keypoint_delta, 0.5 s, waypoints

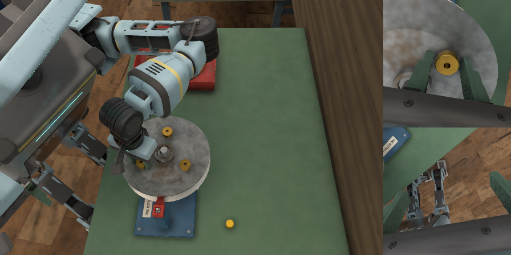R -329 527 144, 0 100 0, -49 0 -87, 110. L -177 732 374, 1 100 0, -90 1 43, 37. Base. Camera 882, -5 84 55, 100 6 0

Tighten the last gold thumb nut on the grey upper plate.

R500500500 L500499499507500441493500561 B500500500
